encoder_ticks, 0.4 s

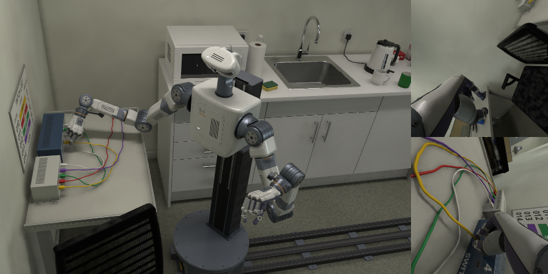R joints 9 39 44 77 64 -89 -104, 466 -634 55, 43 -28 -86, 55 83 0, 0, tips 15 37 125, 16 53 126, 6 44 71, -10 40 64, -21 40 57. L joints 6 32 56 134 70 -97 -43, 399 451 277, 58 22 -78, -73 56 -39, 15, tips 15 -26 124, 15 -69 125, 6 -44 74, -10 -41 66, -22 -39 59. Torso joints 659. Base. Camera 1280 930 1303, -63 -52 -57, -68 73 8
2153,2496,2543,2924,2776,1035,862,0,15,37,125,16,53,126,6,44,71,-10,40,64,-21,40,57,2111,2408,2687,3577,2845,949,1559,15,15,-26,124,15,-69,125,6,-44,74,-10,-41,66,-22,-39,59,659,0,0,2048

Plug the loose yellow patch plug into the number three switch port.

2184,2512,2521,2878,2774,1046,847,0,18,63,114,21,28,114,6,44,67,-10,40,59,-21,40,54,2113,2409,2680,3577,2841,950,1561,15,15,-26,124,15,-69,125,6,-44,74,-10,-41,66,-21,-39,59,659,0,0,2048
